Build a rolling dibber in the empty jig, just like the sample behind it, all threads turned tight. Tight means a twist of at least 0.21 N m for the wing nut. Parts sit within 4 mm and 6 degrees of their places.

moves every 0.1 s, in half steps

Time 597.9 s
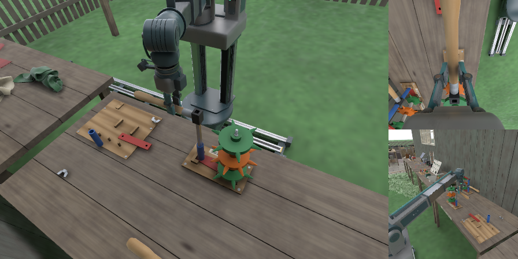C550 R479613369497600501551500586021e483560392

R500544500
R500564500
R500582500
R500596500
R500600500
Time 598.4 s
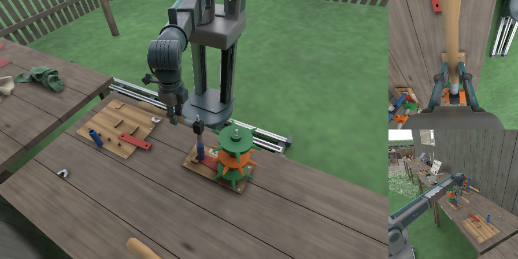C550 R479626369497600501551500586021e483571393

R500600500
R500586500
R500568500
R500550500
R498534498
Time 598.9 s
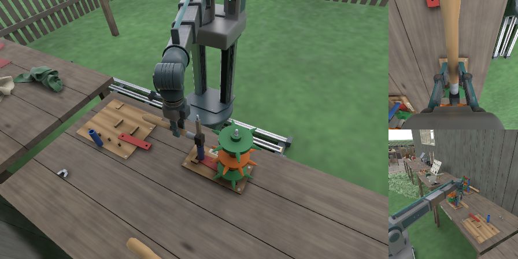C550 R479641369497600501551500586021e483585393

R498522498
hold
hold
hold
R500502500500500502522
hold
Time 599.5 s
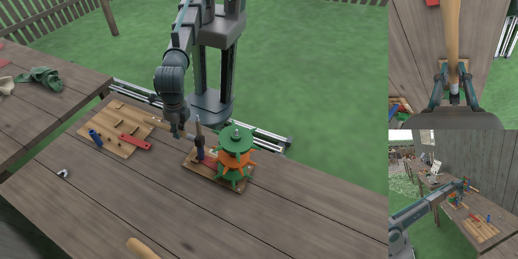C550 R479643369498600501550500586021e483587393

hold
hold
hold
hold
hold
hold
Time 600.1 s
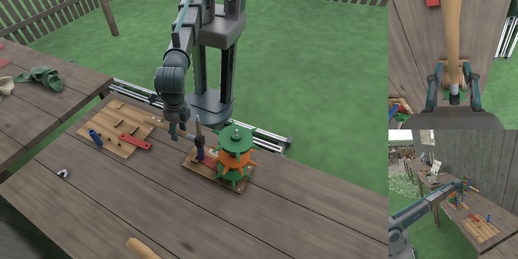C550 R479643369497600501550501586043e483588393

R500472500
R496446501500502498511
R475420507495512493500
R446414515490526485500
R411428526483542478500
